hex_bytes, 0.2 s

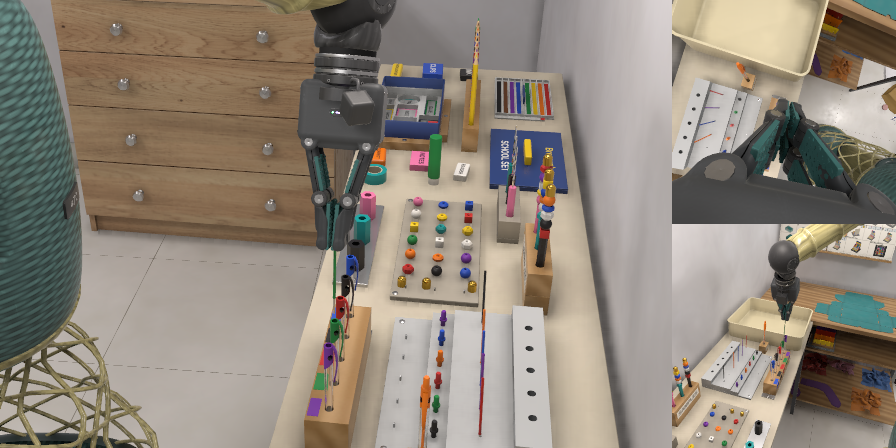R -4 486 783, -8 92 -40, -99 -2 15, 1. Camera 744, 0 52 85, 100 0 0

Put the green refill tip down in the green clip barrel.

7D87FD8468008007FFFFF
